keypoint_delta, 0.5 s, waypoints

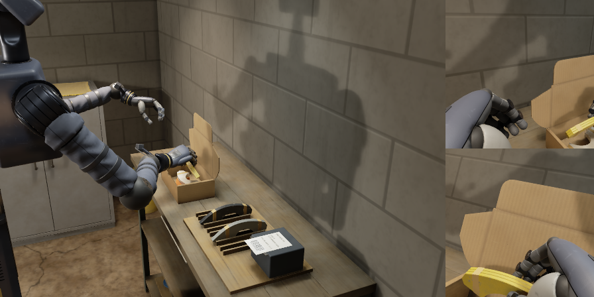R -145 694 1610, 26 68 68, 70 -62 36, 10, tips 15 34 124, 20 60 125, 4 58 125, -12 56 121, -27 58 110. L -291 593 1822, 41 74 -54, -91 32 -25, 26, tips 15 -26 124, 21 -67 126, 4 -67 125, -12 -68 122, -28 -70 109. Base. Camera 809, 0 37 93, 100 0 0

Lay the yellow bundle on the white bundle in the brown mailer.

R496536498504498502509488506t500497500i500503500m500503500r500503500l500504500 L500500500496501499504498501t500500500i500500500m500501500r500500500l500500500 B500500500
